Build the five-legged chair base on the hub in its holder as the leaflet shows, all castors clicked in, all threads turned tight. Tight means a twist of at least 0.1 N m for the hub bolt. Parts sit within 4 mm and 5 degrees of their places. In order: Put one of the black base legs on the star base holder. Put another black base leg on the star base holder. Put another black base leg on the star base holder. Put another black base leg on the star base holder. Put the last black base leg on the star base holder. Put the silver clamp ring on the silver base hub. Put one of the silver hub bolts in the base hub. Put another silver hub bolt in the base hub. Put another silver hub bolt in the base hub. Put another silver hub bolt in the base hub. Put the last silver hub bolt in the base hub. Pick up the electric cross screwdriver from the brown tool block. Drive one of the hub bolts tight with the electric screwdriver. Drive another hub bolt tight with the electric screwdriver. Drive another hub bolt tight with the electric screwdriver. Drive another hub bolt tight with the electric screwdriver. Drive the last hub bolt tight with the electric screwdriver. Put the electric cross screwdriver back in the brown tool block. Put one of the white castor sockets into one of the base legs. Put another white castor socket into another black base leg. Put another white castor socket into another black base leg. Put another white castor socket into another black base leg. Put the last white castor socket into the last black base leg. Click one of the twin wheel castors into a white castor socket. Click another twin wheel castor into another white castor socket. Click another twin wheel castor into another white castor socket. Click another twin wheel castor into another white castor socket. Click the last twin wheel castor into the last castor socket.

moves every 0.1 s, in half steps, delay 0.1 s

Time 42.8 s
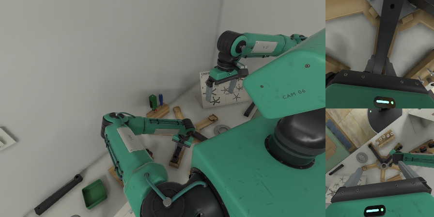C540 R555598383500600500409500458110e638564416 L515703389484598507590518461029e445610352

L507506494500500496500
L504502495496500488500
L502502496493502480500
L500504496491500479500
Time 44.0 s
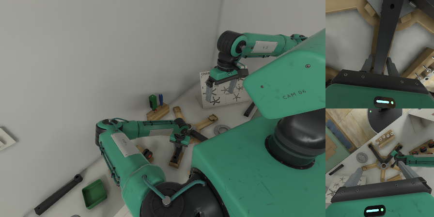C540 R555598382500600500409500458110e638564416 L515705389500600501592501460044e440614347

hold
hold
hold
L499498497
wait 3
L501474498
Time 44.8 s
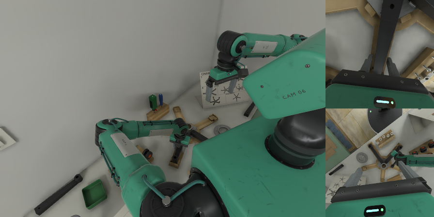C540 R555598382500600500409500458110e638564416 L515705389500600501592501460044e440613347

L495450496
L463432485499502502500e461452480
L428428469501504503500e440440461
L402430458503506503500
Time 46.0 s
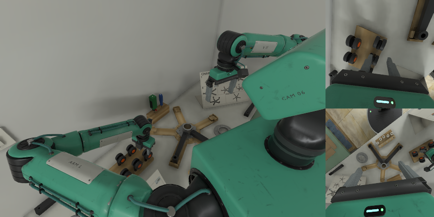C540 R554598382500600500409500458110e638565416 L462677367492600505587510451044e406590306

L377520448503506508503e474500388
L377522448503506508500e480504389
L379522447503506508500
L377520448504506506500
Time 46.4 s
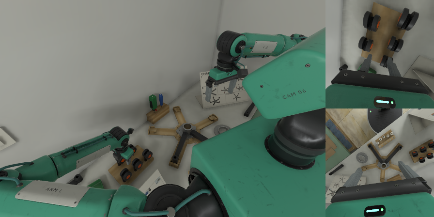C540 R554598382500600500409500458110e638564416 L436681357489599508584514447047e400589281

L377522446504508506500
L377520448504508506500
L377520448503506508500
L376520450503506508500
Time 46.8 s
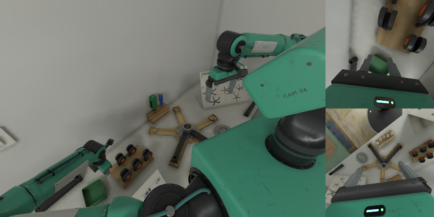C540 R554598382500600500409500458110e638564417 L410686346485598512580519443047e400591260

L378520449504506506500
L378520449504506506500
L377520448504506506500
L377518448504508506500
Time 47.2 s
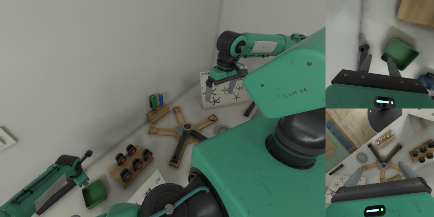C540 R554598382500600500409500458110e638564417 L384691336482597515576523440047e402593247

L382518450504508506500
L395516455504506506500
L414514463504504506500
L437508474502504505500
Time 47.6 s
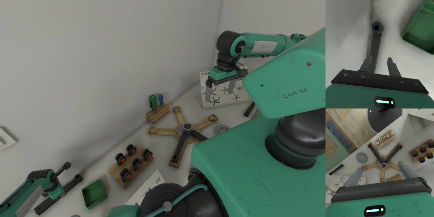C540 R554598382500600500409500458110e638564417 L360695326480596519573527437047e403594242

L458504481
L480498492
hold
hold
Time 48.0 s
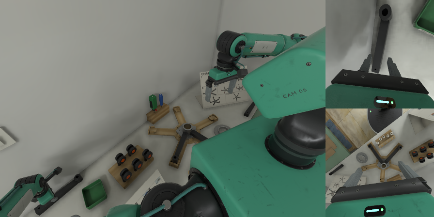C540 R554598382500600500409500458110e638564417 L352696323479596520571529436047e403594243

hold
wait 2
L506496500
hold
hold
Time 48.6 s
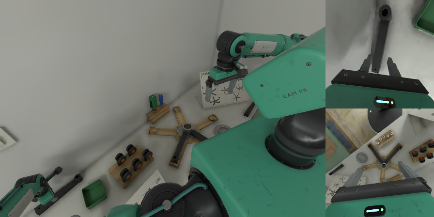C540 R554598382500600500409500458110e638564417 L352696324479596519571529436047e403594243

hold
L503498499
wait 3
L499516502
L495536507
L490550509
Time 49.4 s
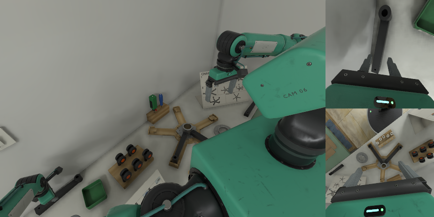C540 R554598382500600500409500458110e638564417 L352698324479596520571529436047e403595244

L489550511
L493538508501500503500
L496520505
L500506500
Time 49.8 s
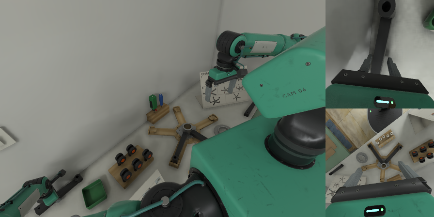C540 R554598382500600500409500458110e638564417 L350708326479596520571529436047e401598252

hold
hold
L502498501500500500460
L502498501500500500460
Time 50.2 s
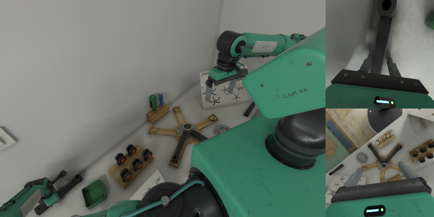C540 R554598382500600500409500458110e638564417 L350709326478595520571530436047e401599252

L503498499500500500465
hold
hold
hold
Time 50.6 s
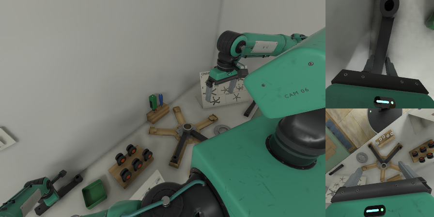C540 R554598382500600500409500458110e638564417 L350709326478596520571529436033e401599252

L510480491
L520460489500498500500
L534448501500492500500
L552446521500482500500
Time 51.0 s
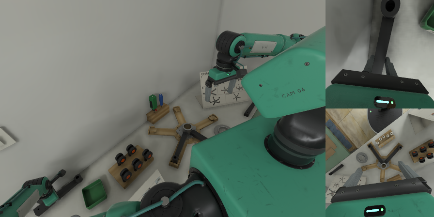C540 R554598382500600500409500458110e638564417 L352704325478596519572529437032e402597249

L580446543499470497500
L600446558498462495500
L612450565498458495500e490488535
L615452564498456495500
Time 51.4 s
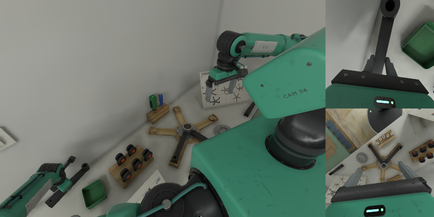C540 R554598382500600500409500458110e638564417 L369694334476596513585527454032e402595247

L615454564498454495500
L615456564498454495500
L616458566500454496500
L616460566500456496500e493492592
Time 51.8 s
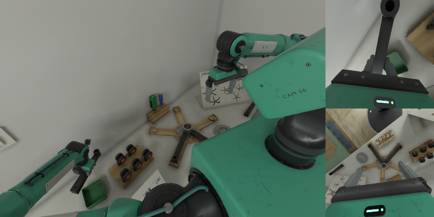C540 R554598382500600500409500458110e638564417 L392685347476597504596524484032e400594257

L617464569500456496500
L617468573500454496500
L615476573500452494500
L614482576502452494500
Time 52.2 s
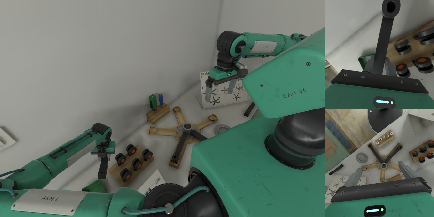C540 R554598382500600500409500458110e638564417 L415678361479598496596521516031e399593277

L615488579502452494500e525510620
L614494581502454494500e533510621
L610500581504454495500e541514618
L611506584503454497500e547522614
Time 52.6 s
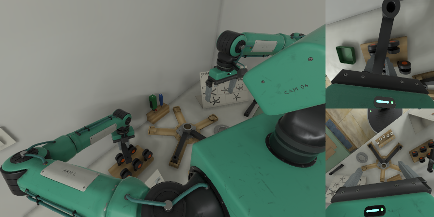C540 R554598382500600500409500458110e638563417 L439677378486599491586517548031e404595300

L606510586503454497500e555524611
L605516588504454495500e561528605
L602522589506454496500e568530599
L602528589505454498500e575536593
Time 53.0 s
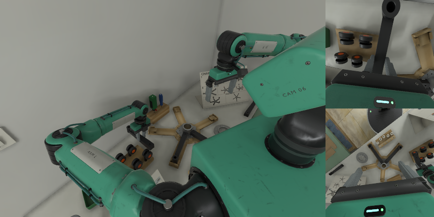C540 R554598382500600500409500458110e638564417 L461680396492599489566514574031e415599323

L598528589505454498500e582538589
L598530589505454498500e589538584
L598532589507454499500e597536580
L595534586506456500500e603538572
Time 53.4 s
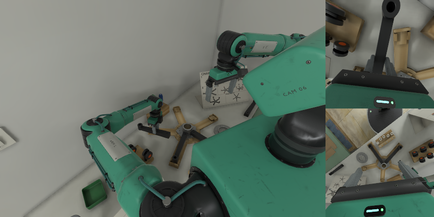C540 R554598382500600500409500458110e638564417 L481687415497599489538511592031e432607342

L581534576506462500500e597536559
L564532560506470500500e583530545
L538532539504480500500
L518528520504490500500
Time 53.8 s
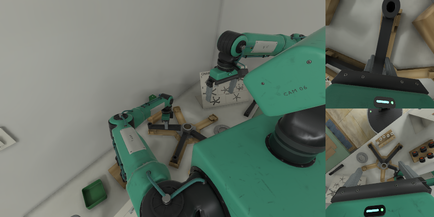C540 R555598383500600500409500458110e638564417 L498694430500600492513508599031e451614355

L502516505
hold
hold
hold
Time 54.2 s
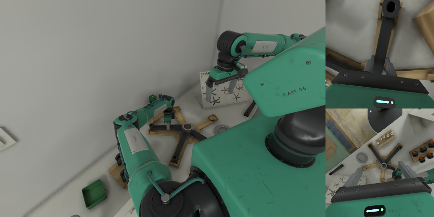C540 R554598382500600500409500458110e638564417 L499698431500600493510507599031e456616356

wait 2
L497498497
L495498496
L495498496
hold
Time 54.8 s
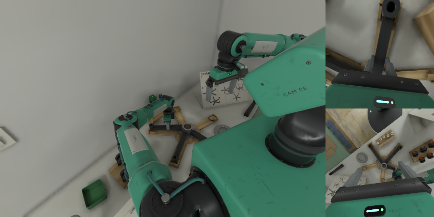C540 R555598383500600500409500458110e638564416 L499698431500600493510507599031e455616356

hold
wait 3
L501498498491500507500
L503498497482500512500
L508500497485500509500
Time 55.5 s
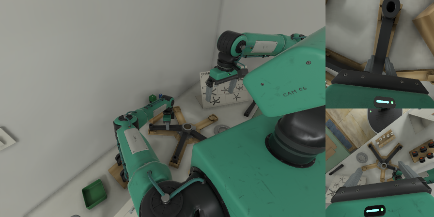C540 R554598382500600500409500458110e638564417 L498698431498600491510509599031e457616357

L507504499492500503500
L501510498497500501500
L501510498
L499508502
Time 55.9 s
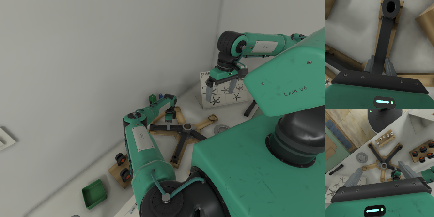C540 R555598383500600500409500458110e638564417 L500699431494598483510517598031e464617360

L500506504504500500500
L501504503513500499500
L499502497522500498500
L498502495525500497500
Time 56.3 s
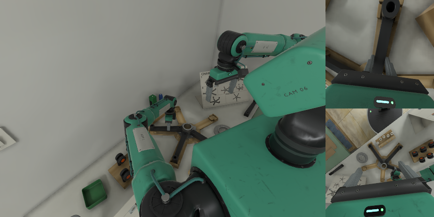C540 R555598382500600500409500458110e638564417 L500701432494599486509514599031e463618359

L498500495520500497500e463494485
L500500496
hold
hold
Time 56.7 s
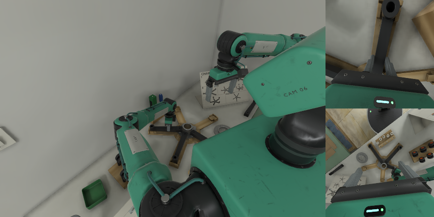C540 R555598382500600500409500458110e638564417 L500702432496600500510500600031e455617356

L502500496501500498515
L500498496
hold
L499496497502500501500
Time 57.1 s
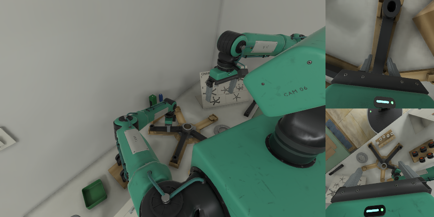C540 R555598383500600500409500458110e638564417 L500702431496600500510500600046e455617356

hold
hold
hold
hold
R518508503500508500497 L498478495
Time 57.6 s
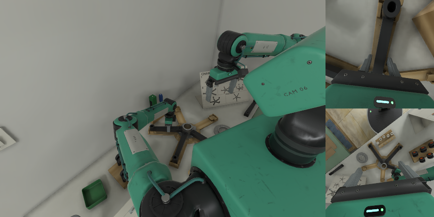C540 R555598382500600500409500458110e638564417 L500702431496600501510500600046e455617355

R541524510500516500491 L493460486
R570550520500526500500 L475454460
R588570527500532500494 L458462427e420474457
R596584530500536500500 L440464402499500497500e402470439
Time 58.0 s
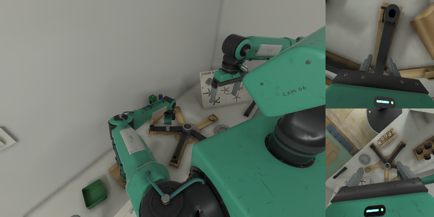C540 R562604385500600500406500467101e648569414 L498696428496600501510499600046e449614353

R596586530500536500495 L435466394e402474428
R595586527501536498500 L432468391e406476419
R595588527501536498494 L433468389e413476415
R596588528503536499500 L433468389e418474409
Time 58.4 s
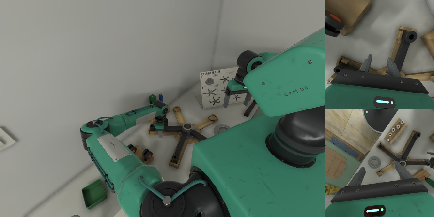C540 R582622392500600499400500493090e674582402 L485689408497600501510499600046e429608339

R596586524502536501494 L434470391497500497500e425476403
R596588517500538500500 L433470389e432476397
R596588509500538500494 L433470389e438478391
R596590498501536498500 L432470391e446476388
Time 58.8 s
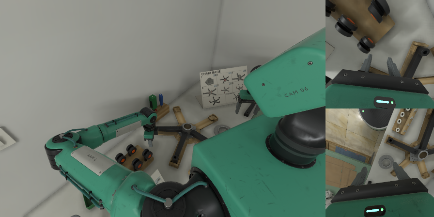C540 R603641398499600500402500519078e694590381 L472682386498600501510499600046e412602318

R595588484503536499494 L433472393499500497500e455478382
R596586472503536499500 L439472400
R595586463500536500494 L446476409
R594586460500536500500e530482400 L456480426
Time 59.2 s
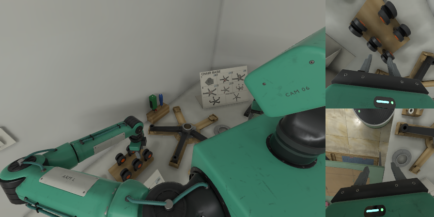C540 R623660396500600500410500544066e706589357 L458677365499600501510499600046e402597293

R593586462500536500495e521480411 L467486448498500499500
R592586464500536500500e514482424 L483492472
R595588463500536500495e508478437 L494496489
R588580464500534500500e504482452
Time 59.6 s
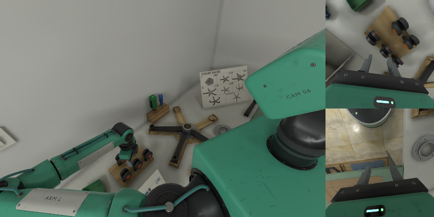C540 R643678388500600500425500566055e711585338 L451674353500600501510499600046e400596279

R578572467501530498500e503490465
R561556473501524498500
R545540479502518501500
R524520488
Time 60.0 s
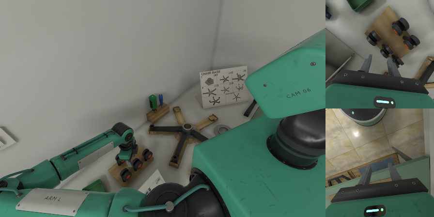C540 R659694381500600500441500581050e712582330 L451673353500600500510500600046e400596279

R509506495500502500497
hold
hold
hold
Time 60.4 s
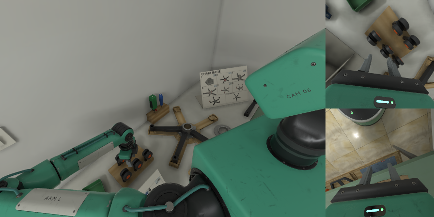C540 R662697380500600500444500583047e712582329 L451673353500600500510500600046e400596279

hold
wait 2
R496498498
hold
hold
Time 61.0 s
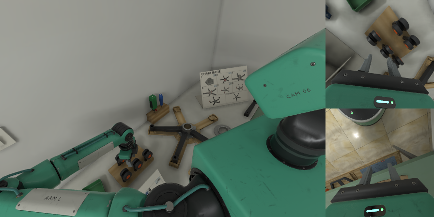C540 R662697380500600500444500583047e712582329 L451673353500600500510500600046e400596279

hold
B501498501
B505492504
B512483508
B518474513
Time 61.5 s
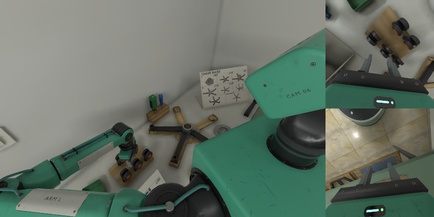C540 R662696381500600500443500582047e712582331 L451673353500600500509500600046e400596279

B524466517
B528459520
B533453523
R501500498 B536448526
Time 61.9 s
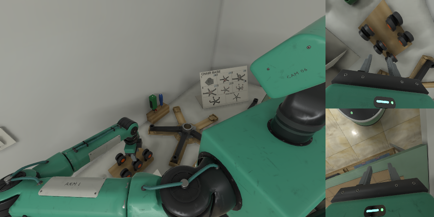C540 R665697400500600500440500580047e718582352 L456674363500600500505500600046e409596286

B539444528
B540443529
B541442529
B540443528
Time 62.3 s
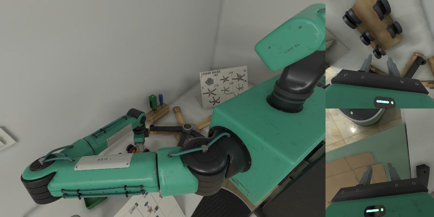C540 R669697432500600500434500575047e725582388 L463673378500600500497500600046e422596298

B538446527
B535451525
B531456522
B526461519
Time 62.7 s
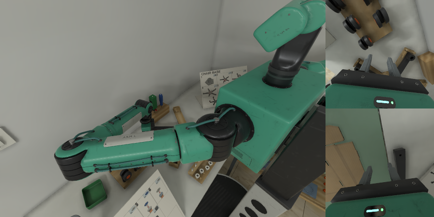C540 R670697464500600500428500569047e729582424 L470673395500600500489500599046e434596311

B521469515
B515478511
B509488506
hold
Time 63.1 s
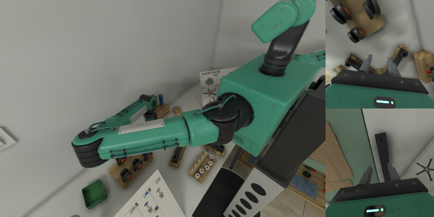C540 R670697483500600499425500566047e731582445 L473673404500600500485500599046e441596319

hold
hold
hold
hold
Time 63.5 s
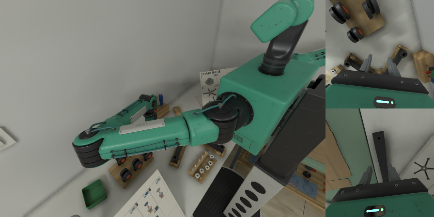C540 R669696483500600500425500566047e731582447 L472673404500600500484500599046e441596319

hold
hold
hold
hold
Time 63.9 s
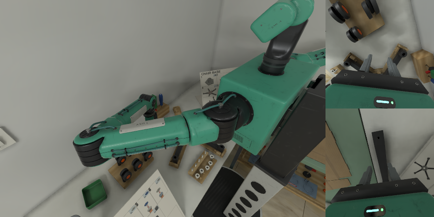C540 R669697484500600500425500566047e731582448 L472673405500600500484500599046e441596320

hold
hold
R495518502
R490540504
R490554504
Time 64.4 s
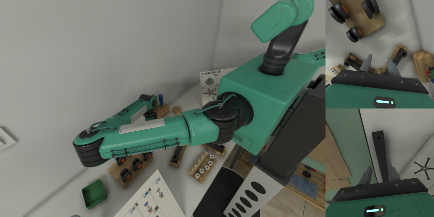C540 R669698484500600500425500566047e730583449 L472673405500600500484500599046e441596320

R495556502e470510568
R498544499e472504560
R499528497
R501510498
